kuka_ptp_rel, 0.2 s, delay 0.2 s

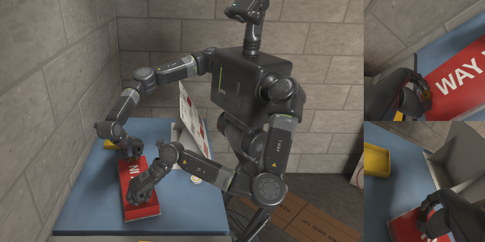R joints 79 10 -102 55 102 -107 -158, 457 -126 62, 0 0 -100, -91 -41 0, 18, tips 16 30 124, 24 63 125, 5 62 124, -10 42 56, -22 41 52. L joints 42 32 -54 102 27 -73 43, 505 119 63, 0 -1 -100, -98 19 -1, 18, tips 16 -30 124, 24 -63 125, 7 -64 125, -10 -41 57, -21 -41 52. Torso joints 385. Base. Camera 707 760 750, -42 -77 -49, -88 47 3

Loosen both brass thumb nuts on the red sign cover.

R: GRIP(3.0)
R: SET_thumb({thumb_x -0.1, thumb_y -2.5, thumb_z 0.1})
R: SET_index({index_x -0.3, index_y 1.6, index_z -0.1})
R: SET_ring({ring_x 0.2, ring_y 1.8, ring_z -0.5})
R: SET_little({little_x -0.7, little_y 1.8, little_z -1.8})
L: GRIP(3.4)
L: SET_thumb({thumb_x -0.5, thumb_y 1.7, thumb_z 0.8})
L: SET_index({index_x 0.3, index_y -1.5, index_z 0.5})
L: SET_ring({ring_x 0.4, ring_y -1.7, ring_z -0.7})
